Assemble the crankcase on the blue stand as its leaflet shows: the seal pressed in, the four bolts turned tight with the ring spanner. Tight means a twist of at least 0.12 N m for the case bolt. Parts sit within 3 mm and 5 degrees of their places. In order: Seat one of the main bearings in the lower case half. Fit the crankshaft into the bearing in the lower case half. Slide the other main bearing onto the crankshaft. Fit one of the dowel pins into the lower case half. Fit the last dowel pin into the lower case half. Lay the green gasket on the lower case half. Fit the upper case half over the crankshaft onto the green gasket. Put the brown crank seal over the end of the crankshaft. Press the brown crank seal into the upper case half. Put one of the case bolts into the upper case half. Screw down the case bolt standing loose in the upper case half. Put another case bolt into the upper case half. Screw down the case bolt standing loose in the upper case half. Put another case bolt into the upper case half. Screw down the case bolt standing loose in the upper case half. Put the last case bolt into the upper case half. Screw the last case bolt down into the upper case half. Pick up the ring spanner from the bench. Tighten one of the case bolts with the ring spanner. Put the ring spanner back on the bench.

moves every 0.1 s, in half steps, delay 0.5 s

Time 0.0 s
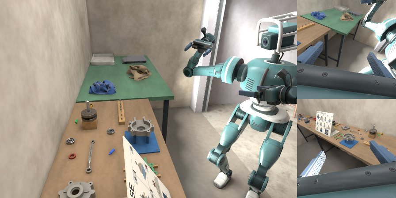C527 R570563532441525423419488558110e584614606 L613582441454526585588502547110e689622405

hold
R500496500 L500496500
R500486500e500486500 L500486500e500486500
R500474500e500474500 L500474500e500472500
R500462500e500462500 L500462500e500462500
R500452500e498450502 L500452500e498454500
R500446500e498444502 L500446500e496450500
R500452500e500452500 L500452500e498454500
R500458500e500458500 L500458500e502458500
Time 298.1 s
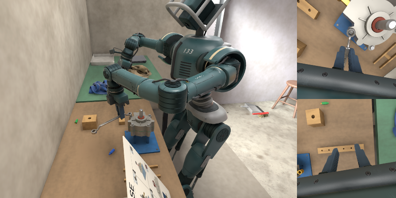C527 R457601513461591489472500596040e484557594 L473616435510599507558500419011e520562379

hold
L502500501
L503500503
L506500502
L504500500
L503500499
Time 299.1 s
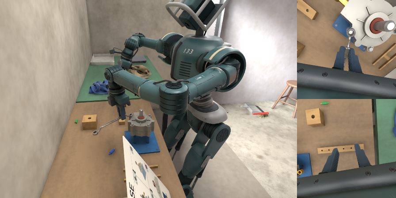C527 R457601513461591489472500596040e484557594 L474617435510599507558500419011e521563378

L500500500
hold
hold
L500498500495500507500
L500496500493500512500
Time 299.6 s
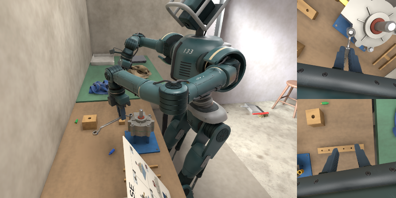C527 R457601513461591489472500596040e484557594 L474617436510599507558500419011e521563378

L499494502490504513500
L499496502491510511500
L496498505495520507500
L494498509499528504500
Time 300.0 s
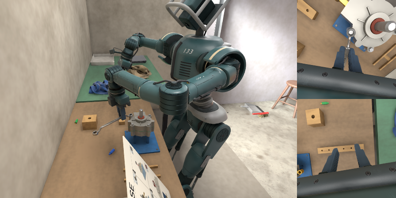C527 R457601513461591489472500596040e484557594 L474617435510599507558500419011e521563378

L494500510500534500500
L496500511500536500500
L496500511500536500500
L496500511500536500500
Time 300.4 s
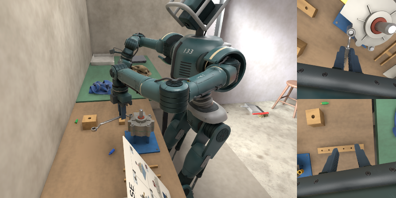C527 R457601513461591489472500596040e484557594 L474617436501600501554500416011e521561377

L497500512500536500500
L497500512499536502500
L499500513499536502500
L500500511500534500500
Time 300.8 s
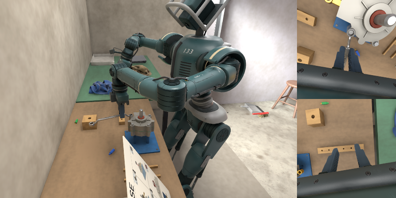C527 R457601513461591489472500596040e484557594 L473617438501600501532500405011e520561379

L500500506500522500500
hold
L500500500
hold
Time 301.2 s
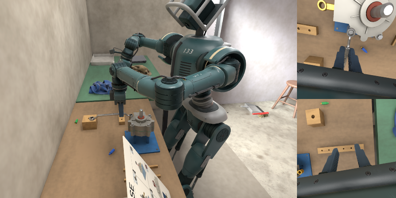C527 R457601513461591489472500596040e484557594 L472617441500600500507500400011e518561381

hold
L500498496500494500500
L500494494501488498500
L500486496501490496500
L497480497501492492500
L483482489502476486500
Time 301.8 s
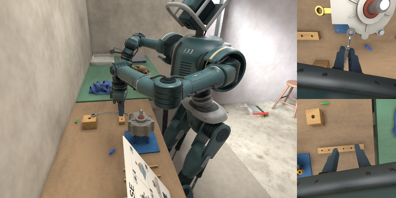C527 R457601513461591489472500596040e484557594 L472617442500600500495500400011e517561382

L466490478501454481500
L446498463501434487500
L433508453501422496500
L431526451500414500500
